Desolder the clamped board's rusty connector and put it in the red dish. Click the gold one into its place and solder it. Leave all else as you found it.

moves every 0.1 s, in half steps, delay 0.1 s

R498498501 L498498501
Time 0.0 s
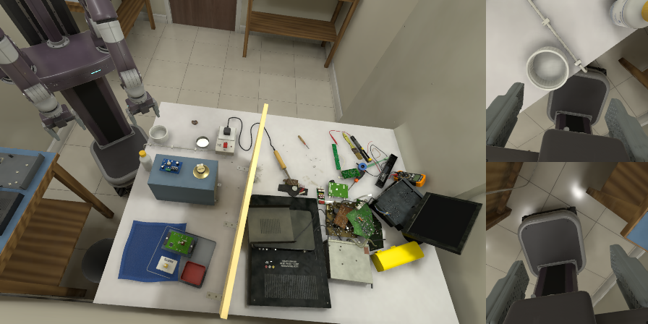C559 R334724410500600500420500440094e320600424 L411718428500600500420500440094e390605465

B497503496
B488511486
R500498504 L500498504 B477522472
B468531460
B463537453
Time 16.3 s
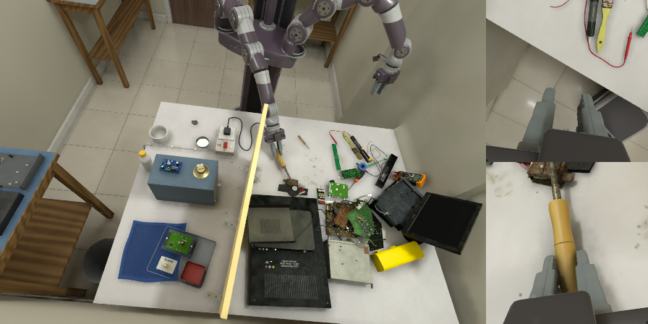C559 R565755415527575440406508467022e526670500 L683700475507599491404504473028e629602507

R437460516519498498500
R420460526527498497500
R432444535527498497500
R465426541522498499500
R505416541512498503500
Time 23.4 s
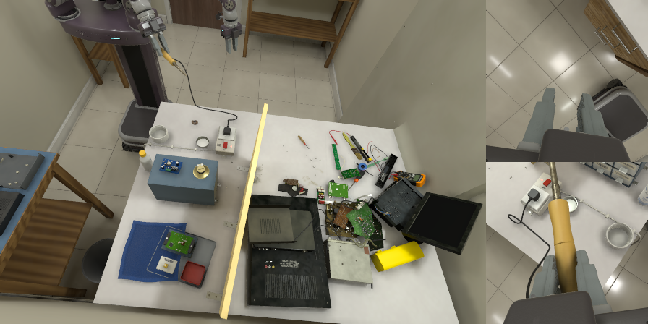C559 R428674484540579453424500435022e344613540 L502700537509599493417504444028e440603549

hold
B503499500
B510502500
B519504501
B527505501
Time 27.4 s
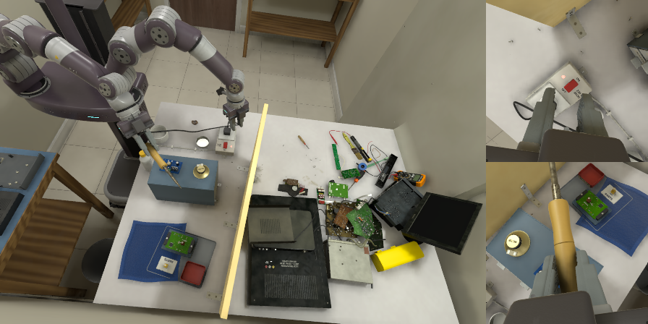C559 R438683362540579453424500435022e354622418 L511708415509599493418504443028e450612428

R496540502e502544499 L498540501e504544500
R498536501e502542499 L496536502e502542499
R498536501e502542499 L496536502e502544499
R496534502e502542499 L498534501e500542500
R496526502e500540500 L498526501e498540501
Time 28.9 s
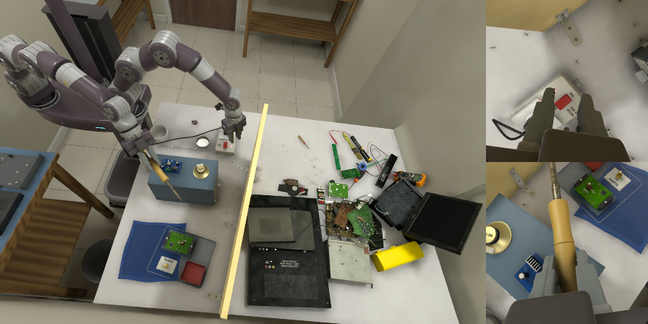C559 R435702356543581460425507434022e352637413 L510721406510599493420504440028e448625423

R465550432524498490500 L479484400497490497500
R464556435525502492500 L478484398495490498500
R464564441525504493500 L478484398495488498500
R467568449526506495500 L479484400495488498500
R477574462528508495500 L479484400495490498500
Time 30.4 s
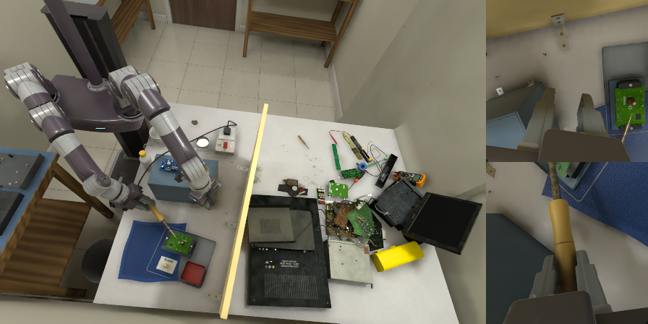C559 R428741336555583500427548451022e352670386 L484719327521597490449502414028e434635384

L427538440496480500500
L426540445496482500500
L426542445497482499500
L426544445497482499500
L434548448497482499500
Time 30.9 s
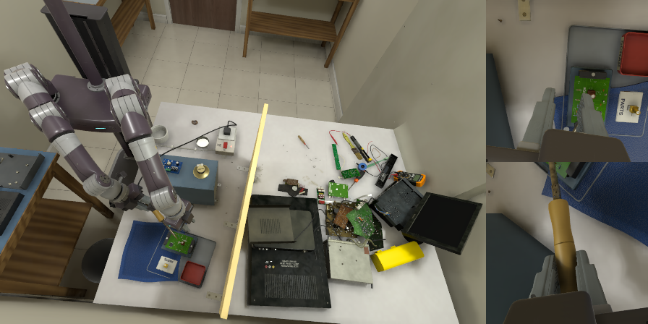C559 R428741337555583500427548451022e352669386 L465731311524597492465501406028e425644372

L459560461497488499500
L485570476498494501500
L504560489498496501500
L509542496
L507520501
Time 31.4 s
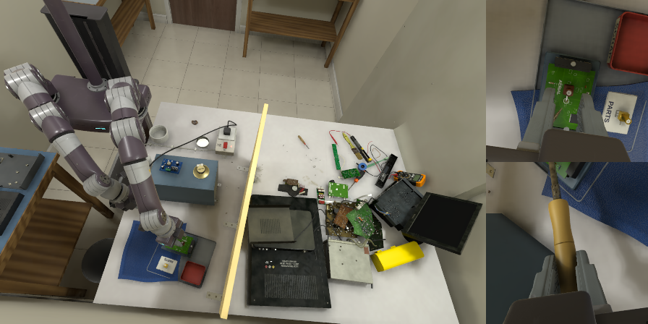C559 R428741336555584500427548451022e352669386 L461747304525597493472501404028e424658365

hold
hold
hold
hold
hold
R496500502 L498500501500500500496
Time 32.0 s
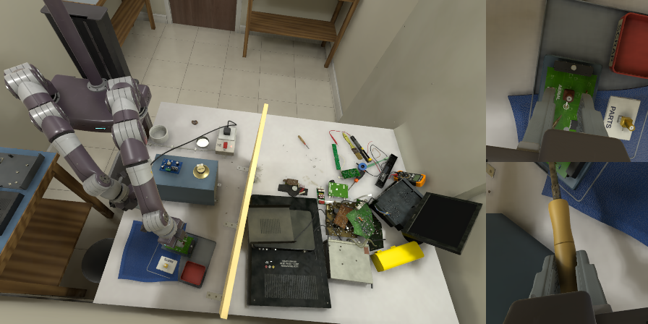C559 R428741337555583500427548451022e352669386 L461748304525597493472500404028e424659365

R498504501 L497502499
R499506498 L497502499
R499506498 L497504499497498499500
R497506499 L497504499
R497506499 L498506501
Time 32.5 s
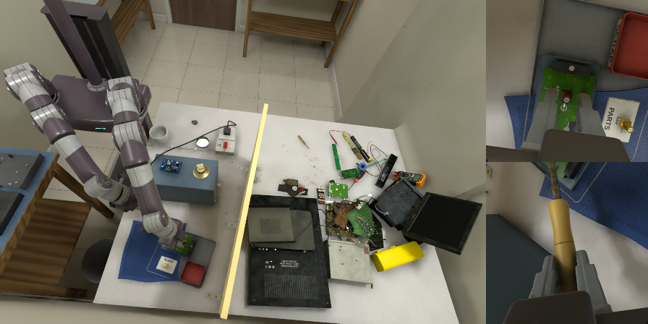C559 R428743336555584500427548451022e352672385 L461750303525596492473499404024e424660364

R497508499 L498508501500500500500
R499508498 L499508503
L499508503
R496500502 L499508503
L498508501
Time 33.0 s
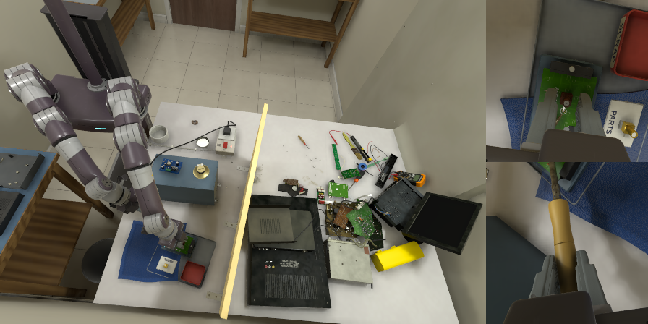C559 R428745335555583500427548451022e352674385 L461753303525597493473500404024e425663364

L498508501
L499508503
L499508503
R499498503 L497508503
L497508503
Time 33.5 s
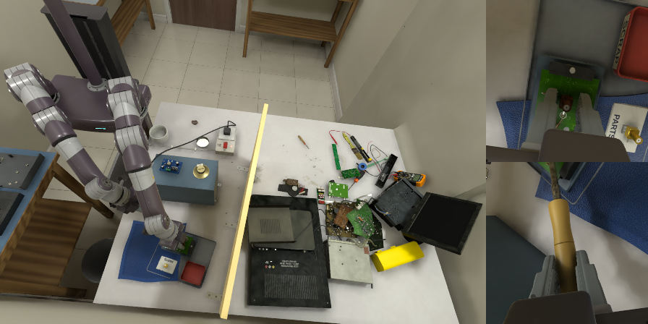C559 R428745335555583500427548451022e352674385 L461756303525597492473500404024e425665363

L497510503
L499498503
R498498501500500500500
hold
hold
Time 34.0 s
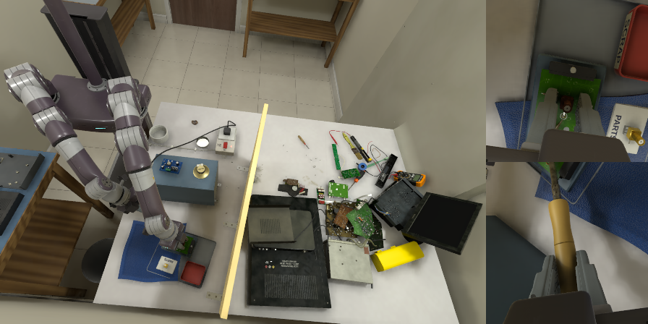C559 R428745335555584500427548451022e353674385 L461756303525597492473500404024e425665363

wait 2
R501502502 L498498501500500500476
R503506503
R502506504
R498506505
hold
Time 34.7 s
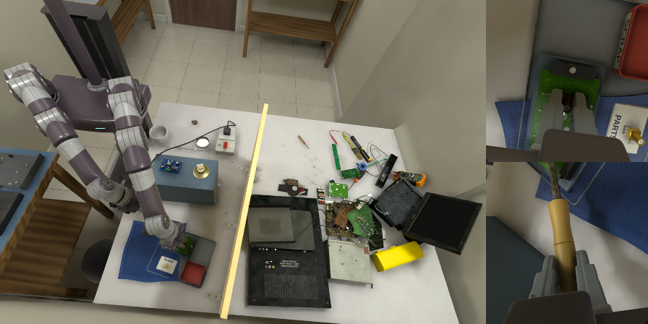C559 R429747335556583499427548451023e353675385 L461756303525597492473500404013e425665363

R495502504
hold
R497500503
R497500503
hold
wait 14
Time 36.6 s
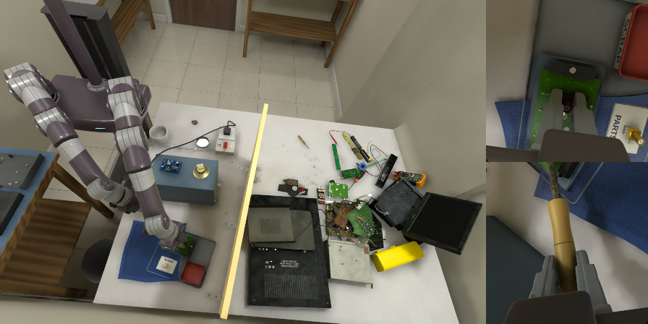C559 R428747336555583499427548451022e353675385 L461756303525597492473500404013e425665363

hold
hold
hold
L499498503498500494500
L499498503498500490500
L497498503497500488500
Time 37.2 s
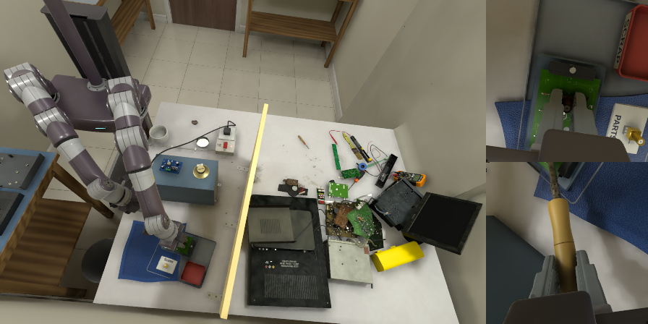C559 R428747336555583500427548451022e353675385 L461756303527596492473499404013e424664363

L497500503496500486500
L497498503496500486500
L496498502496500486500
L496496502
L496494502499500498500
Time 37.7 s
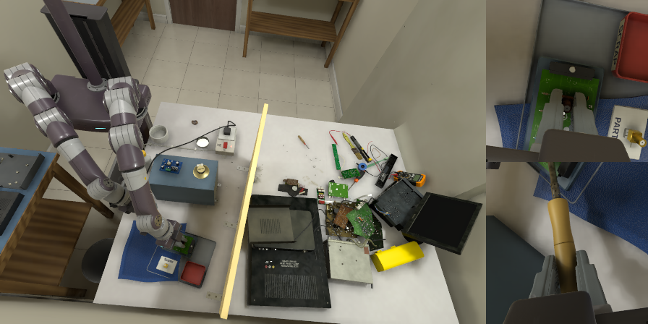C559 R428747336555583499427548451022e353675385 L461755303539591489472500404013e420662363

L497492503
R497498503 L497488503
hold
hold
hold
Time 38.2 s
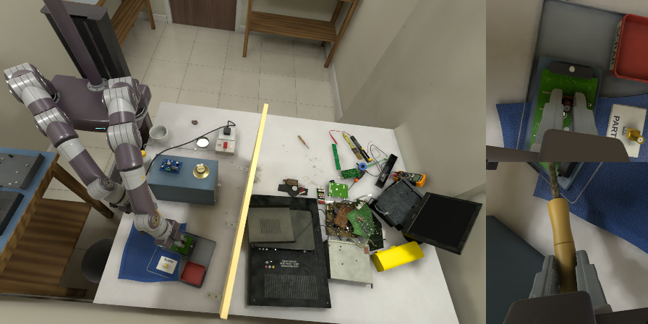C559 R428747336555583500427548451022e353675385 L461754303539591489473500404013e420661364

R489488500 L506484484499502498500
R481478495 L516472465498506496500
R475480493 L520478450493514490500
R473492494 L524490444491524484500
R482496499 L525496441490528481500
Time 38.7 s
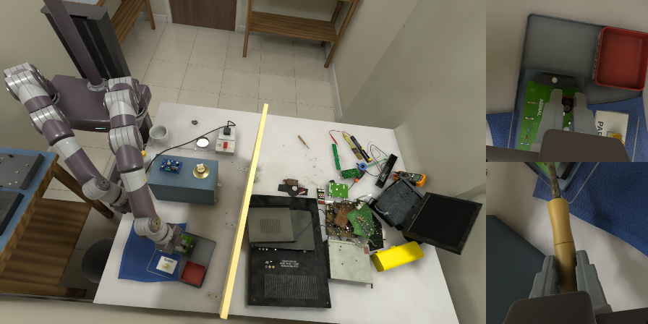C559 R424745334555584500427548452022e350671384 L465751295543589484465499406013e421666362

R492496501 L526496439487530480500
L524496440487530480500
L522500445490528481500
L517514458492522486500
L511528474494514492500
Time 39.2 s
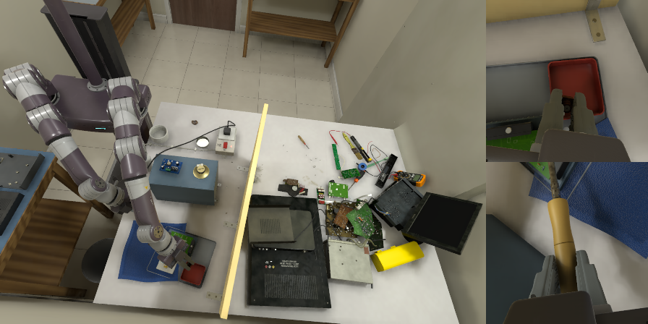C559 R423744334555584500427548452022e350670384 L472751279550579465442500418013e422678360

L503536488496506495500
L499536498497502497513
L496522502
hold
hold
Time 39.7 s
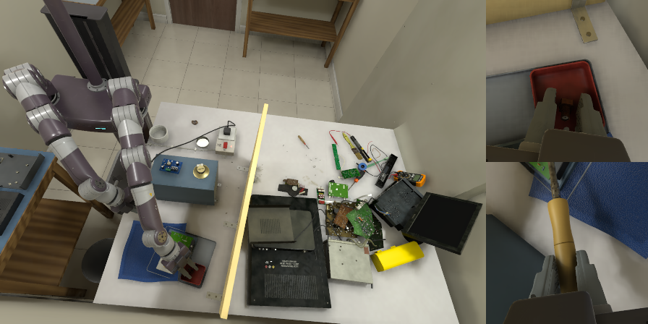C559 R423744334555584500427548452022e350670384 L473759276551576461439500421026e422687360

L497492503
L497474503
L495454504501500502500
L478450509508500509500
L458458514513500516500
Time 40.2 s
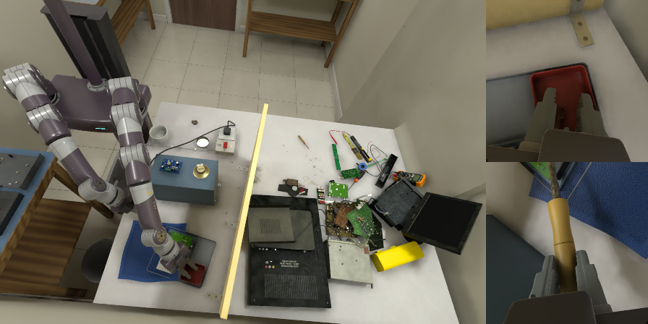C559 R423744334555584500427548452022e350670384 L472753277550577461439500421026e422679360

L442474518518500523500
L434488519523500527500
L427496518523500527500
L427500518519500524500
L438504518511500515500
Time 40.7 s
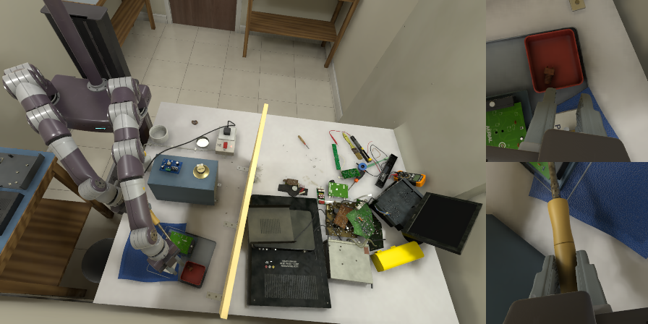C559 R423744334555584500427548452022e350670384 L456749280532592476439500421026e419676358

L452508514505500507500
L472506510
hold
hold
hold
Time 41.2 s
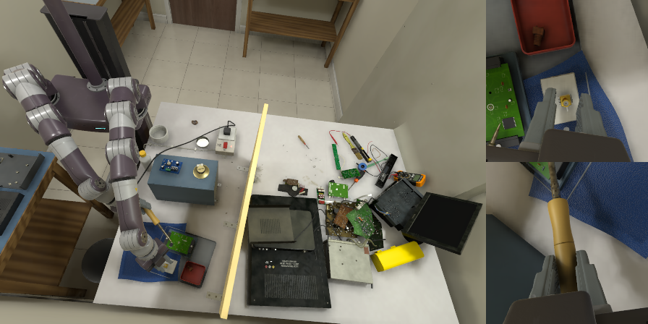C559 R423744334555584500427548452022e350670384 L448751282527594479439500421026e416674358

hold
L497496503
L497504503
L494516502
L494522502
L496520502
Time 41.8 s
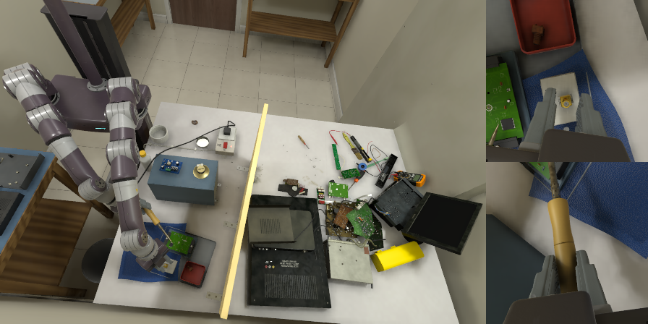C559 R423744334555584500427548452022e350670384 L448753282527594479439500421026e416676357

L497514503
hold
hold
L499496503
L499496503499500498474
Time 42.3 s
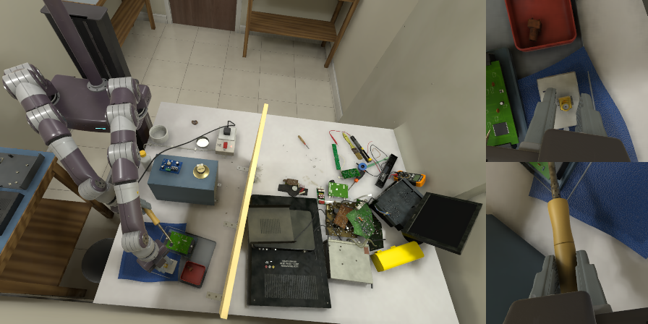C559 R423744334555584500427548452022e350670384 L447756282527594479439500421026e416678357

hold
hold
hold
L499488503
L499468503
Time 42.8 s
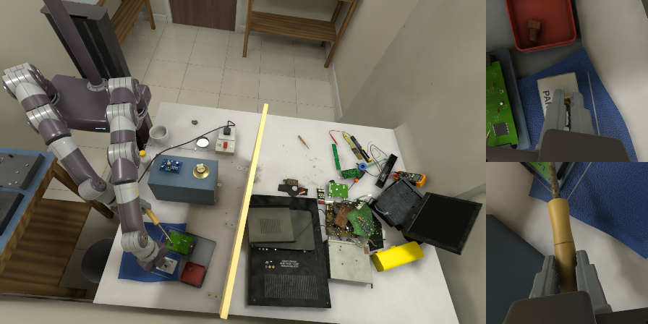C559 R423744334555584500427548452022e350670384 L448755282528594479439500421008e416677357

L503456512
L514456527
L529470546
L544486566
L547496574
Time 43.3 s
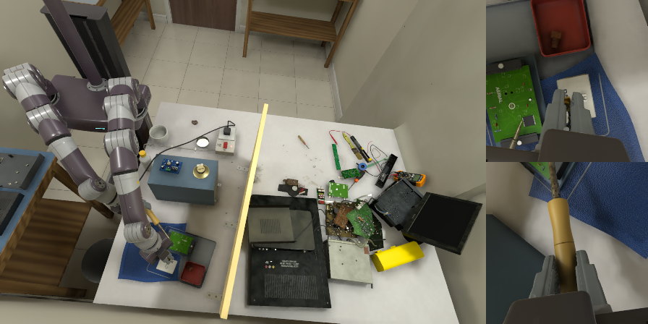C559 R423744334555584500427548452022e350670384 L454748290528594478439500421008e419661362

L546498572
L534504555
L519512533
L506514515
L502506506
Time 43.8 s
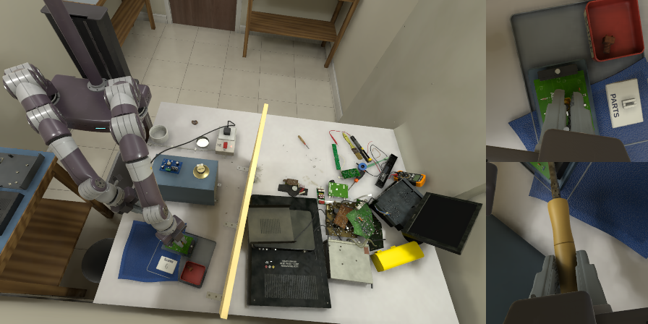C559 R423744334555584500427548452022e350670384 L462750302528594479439500421008e424655367

hold
hold
hold
L498500501
L498504501
L498506501
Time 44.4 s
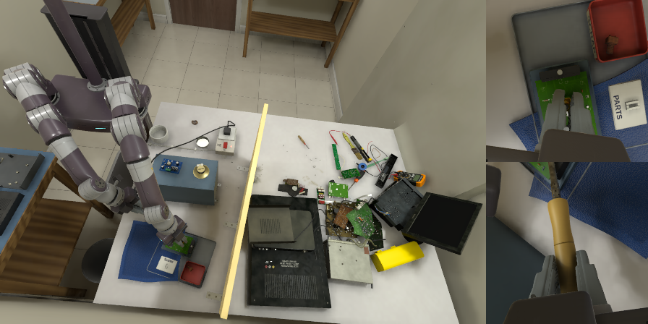C559 R423744334555584500427548452022e350670384 L462751302528594479439500421008e424655367

L498506501
L499506503
L497506503
L497506503
L497512503
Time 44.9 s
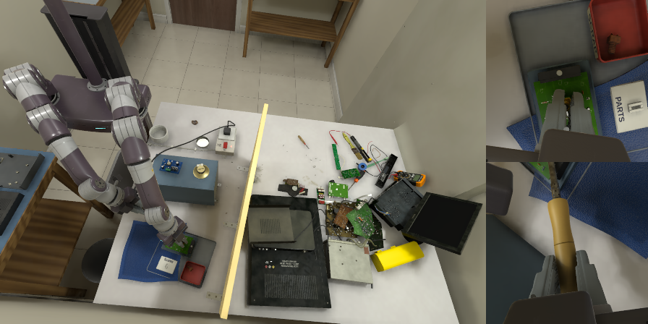C559 R423744334555584500427548452022e350670384 L462752302528594479439500421008e425657366

L497516503501500502500
L497520503
L496524506
L496528506
L496532506
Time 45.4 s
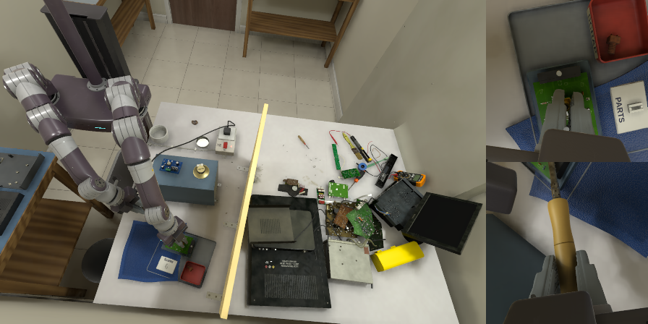C559 R423744334555584500427548451022e350671384 L462753302528593478439500421009e425658366

L496532506
L495538509
L498500501503500501500
hold
hold
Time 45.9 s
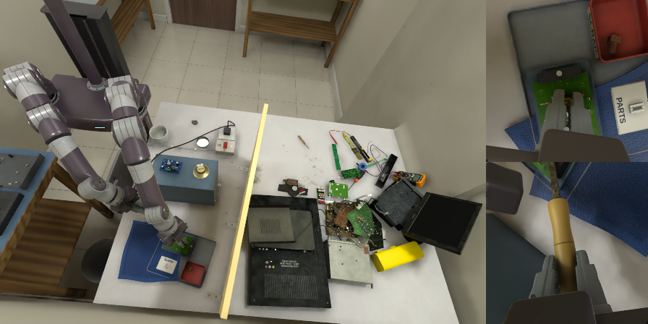C559 R423745334555584500427548452022e350671384 L462753302528594479439500421008e425658366

hold
hold
hold
L496496506501500502500
L496494506
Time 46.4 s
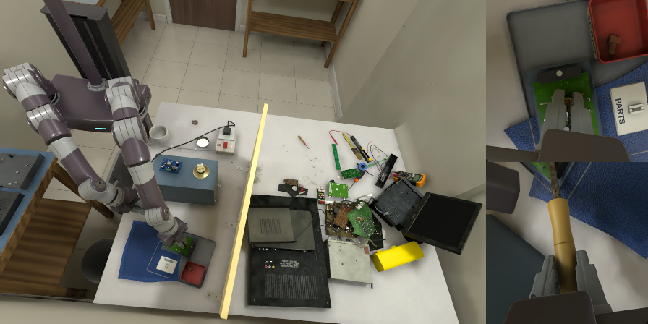C559 R423744334555584500427548452022e350670384 L462753302528594478439500421008e425657366

hold
hold
hold
R510498509 L497494503500500500518
R523500514 L497490503
R523506514 L497478503
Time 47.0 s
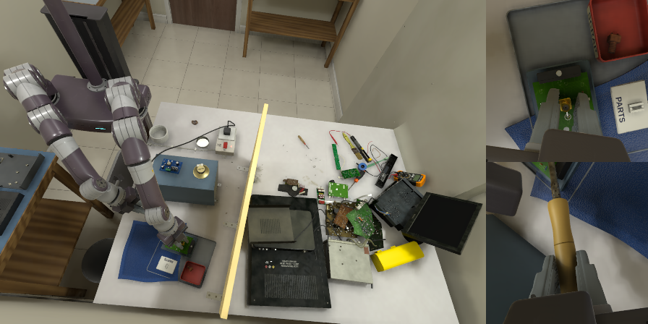C559 R426745335555584500427548451022e351671385 L462753302528594479439500421026e425657366

R517508508 L498466501
R506510504 L498464501
R503508501 L499468503
L499480503
R498500501
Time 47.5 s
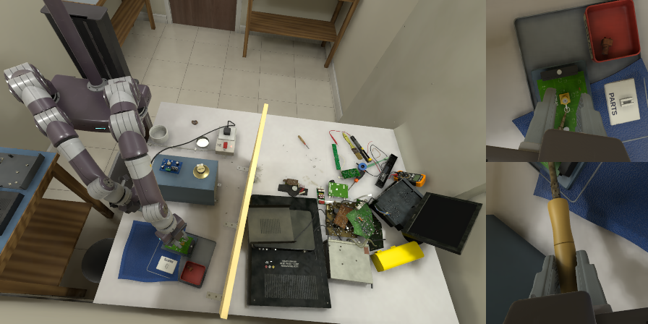C559 R428747336555583500427548451022e353675385 L462745302527594479439500421026e424652368

hold
R497500503
hold
hold
hold
hold
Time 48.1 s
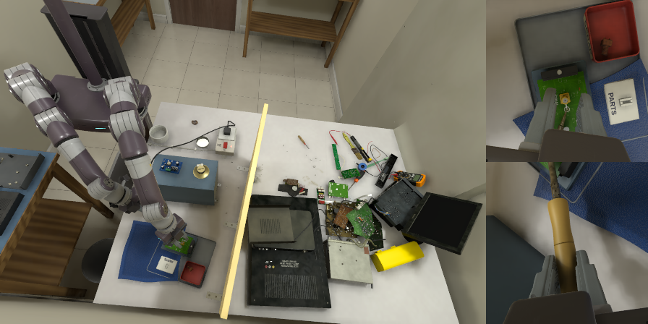C559 R428747336555583499427548451022e353675385 L462745302527594479439500421026e424652368

hold
hold
hold
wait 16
L510484518
L522468536499500498500
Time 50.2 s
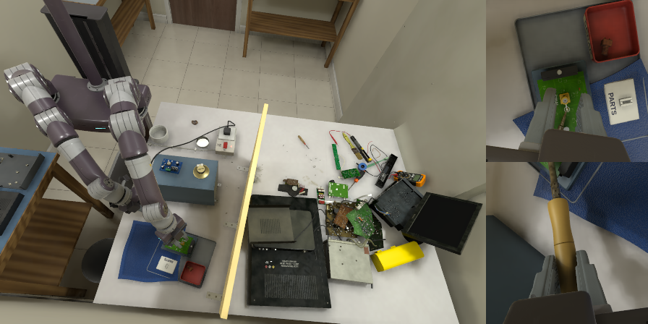C559 R428747336555583500427548451022e353675385 L463745303528594479439500421026e424650369

L534452553498502496500
L541442565498502496500
L545436570497502497500
L548434571497502497500
L549434573498502496500
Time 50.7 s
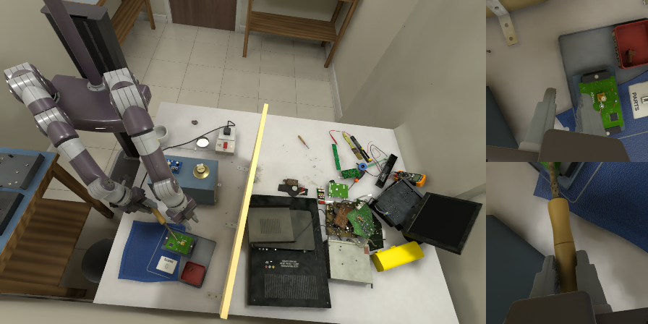C559 R428747336555583500427548451022e353675385 L474730320530592475437499422026e428634382

R497496503 L549434573498502496500
R492482508498498501500 L549434573498502494500
R486462513 L549436573498502494500
R483436507492496501500 L547438574498502496500
R481420502486492504500 L546440578
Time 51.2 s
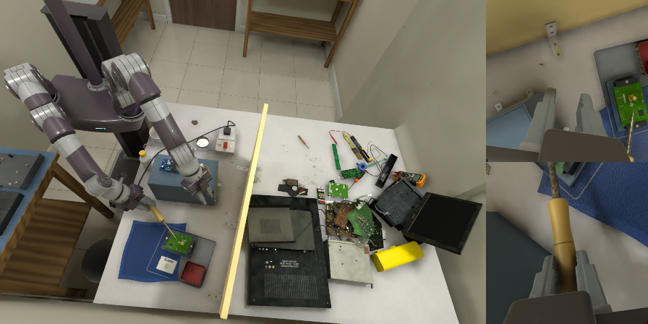C559 R426740337555584498428546449022e351667387 L487713339533590472435500424026e429622399

R483408501483488505500 L541452587499500498500
R487400506479488507500 L538466595
R499404524477490508500 L530484600502496499500
R513412546475494508500 L523498603503494503500
R526428565475498508500 L515514607504494505500
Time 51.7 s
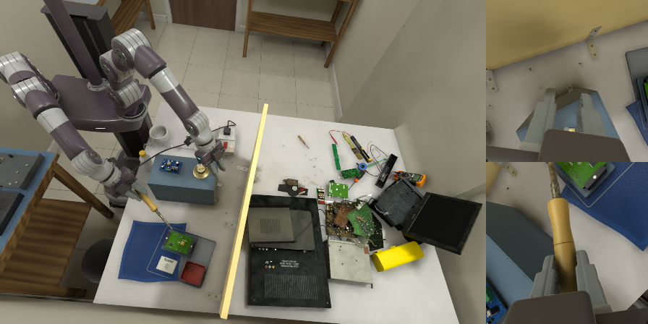C559 R425716342550585486430531435022e349646396 L496706364533590472437500422026e429615413

R536442578475500508500 L511524606504494505500
R537448582475502508500 L508530605504494505500
R537444576477502508500 L506532606506492504500
R533432556477504508500 L506530606507492506500
R527422532478506509500 L505530604505494507500
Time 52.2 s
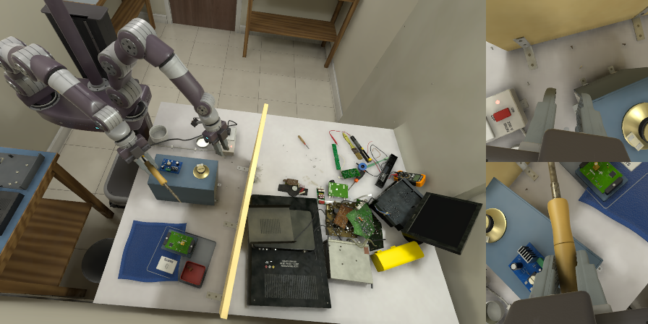C559 R435701361543583466427510432022e351634414 L499714392530593477441500419026e431615423

R517432514482506508500 L504532601504494505500
R511452504487506506500 L505528593504494505500
R504474498 L503522573504494505500
R499492498498500501500 L502514549503496503500
L498508527
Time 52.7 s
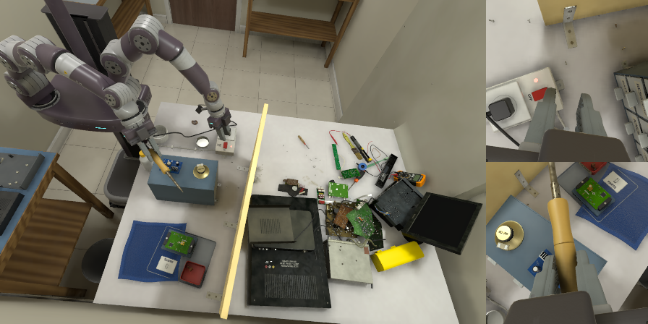C559 R438690363538581456424500435022e354633417 L500721414527594481445499417026e435617431

R496498500
hold
hold
R498498501
hold
hold
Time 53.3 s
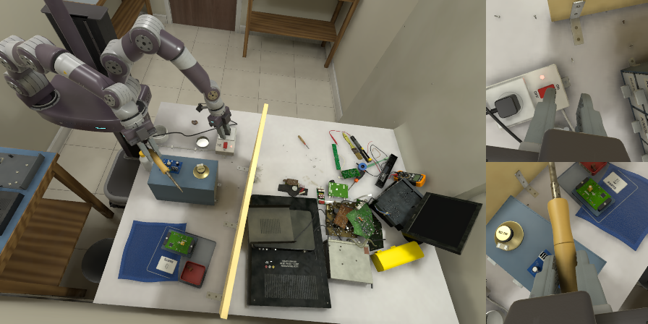C559 R438690363538581456425500434022e354633417 L500721415527594482445500416026e435617431

R498498501 L499498498
hold
hold
R498496501
hold
R498498501 B498500500
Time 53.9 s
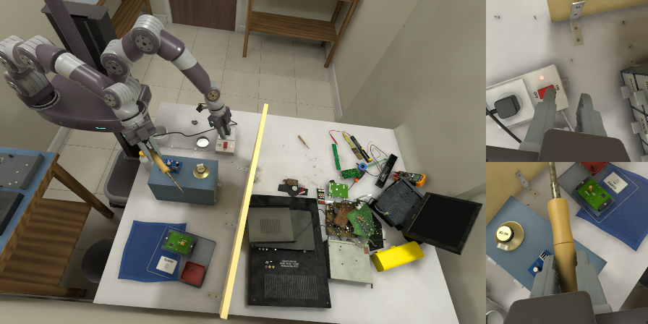C559 R438690363538581456425500434022e354633417 L500721415527594482445500416026e435617431

B492499500
B484497500
L496496506500500500500 B475495500
L497496508 B467494500
B460493500
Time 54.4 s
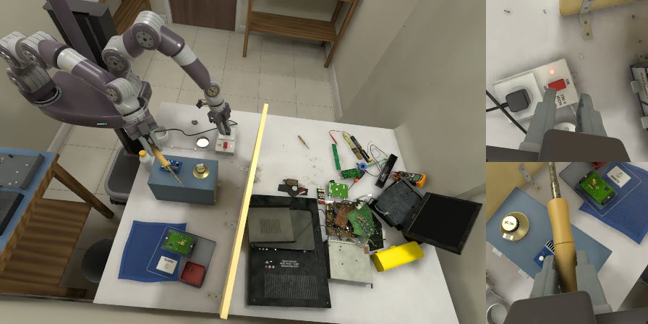C559 R437690373538581456425500434022e353633428 L499721425527595482445500416026e434617441

B453492500
B447491500
B442490500
B438489501
B435489501
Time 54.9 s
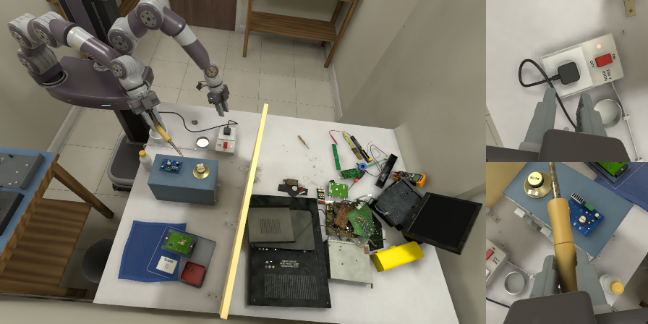C559 R434690403538581456425500434022e350633458 L496721455527595482445500416026e432617471

B432488500
B431488500
B430488500
B432488500
B434488500
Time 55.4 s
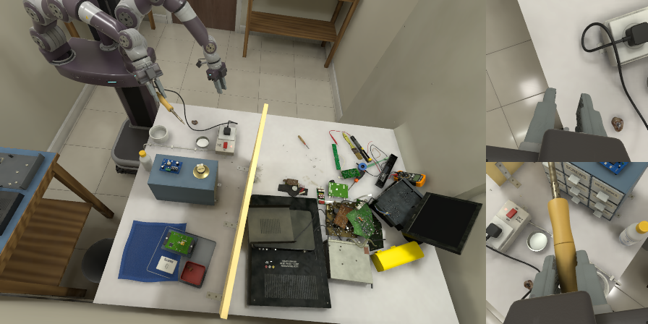C559 R431690441538581456425500434022e346633495 L493721493527594482445500416026e428617509

L497498499 B437489501
B441490501
B446491500
B452492500
B458493500
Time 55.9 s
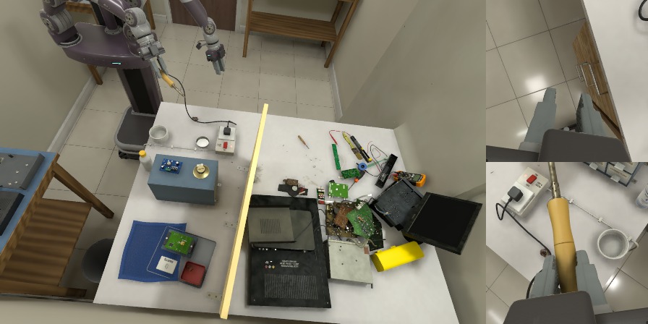C559 R428690473538581456425500434022e343633527 L490721525527594482445500416026e425617540

B466494500
B474495500
B482497500
B490498500
B497501500
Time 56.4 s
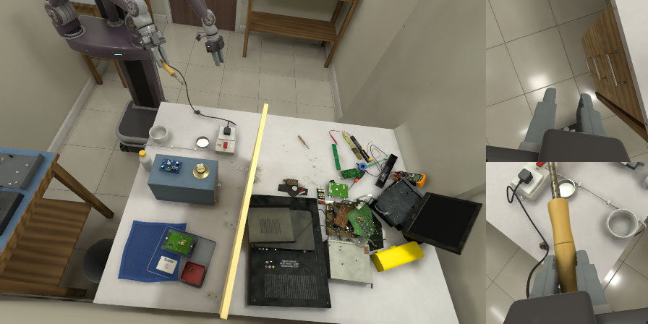C559 R426690486538581456425500434022e342633540 L488721538527594482445500416026e424617553

B500505500
B501510500
B500516500
B500522500
B499527500
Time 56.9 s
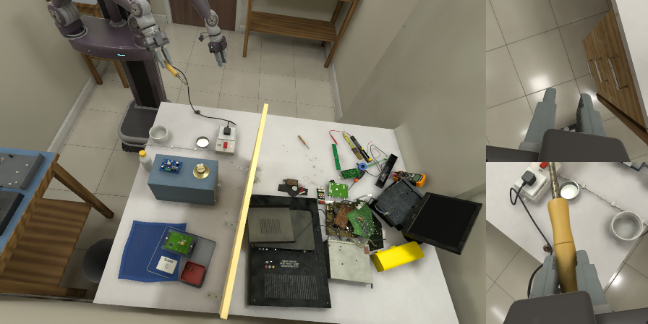C559 R433690484539581456425500434022e349633539 L495721537527594482445500416026e431617553

B499532499
B500537499
B500541499
B499545500
B499550500
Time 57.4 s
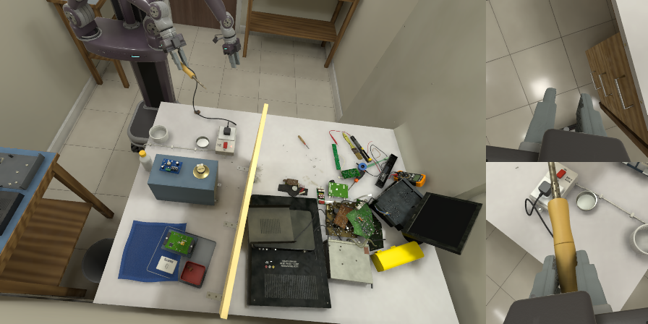C559 R453690483538581456425500434022e369633538 L515721535527594482445500416026e451617551

B500553500
B500557499
B499559499
B499561499
B499563499
